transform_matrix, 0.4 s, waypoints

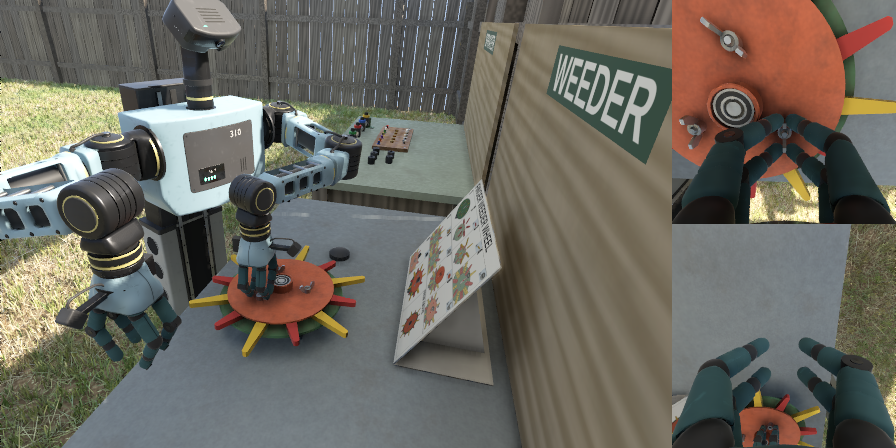R 434 -408 198, 2 -1 -100, -92 -39 -1, 30, tips 19 -23 131, 19 23 131, -19 23 131, -19 -23 131. L 362 -123 100, 0 0 -100, 44 -90 0, 1, tips 18 9 132, 19 -8 131, -19 -8 131, -19 9 131. Base. Camera 898 -578 619, -53 71 -46, 79 61 3
right matrix: 0.386 -0.922 0.019 0.434 -0.922 -0.386 -0.012 -0.408 0.019 -0.012 -1.000 0.198; gripper: 0.030; thumb: 0.019 -0.023 0.131; index: 0.019 0.023 0.131; middle: -0.019 0.023 0.131; ring: -0.019 -0.023 0.131
left matrix: 0.899 0.438 -0.001 0.362 0.438 -0.899 0.005 -0.123 0.001 -0.005 -1.000 0.100; gripper: 0.001; thumb: 0.018 0.009 0.132; index: 0.019 -0.008 0.131; middle: -0.019 -0.008 0.131; ring: -0.019 0.009 0.131
base: 0.000 0.000 0.000

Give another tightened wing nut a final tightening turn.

right matrix: 0.386 -0.922 0.019 0.434 -0.922 -0.387 -0.012 -0.408 0.018 -0.012 -1.000 0.198; gripper: 0.029; middle: -0.019 0.022 0.131
left matrix: 0.949 -0.315 -0.004 0.362 -0.315 -0.949 0.001 -0.124 -0.005 0.000 -1.000 0.099; thumb: 0.018 -0.021 0.113; index: 0.019 0.029 0.102; middle: -0.019 0.028 0.103; ring: -0.019 -0.032 0.100
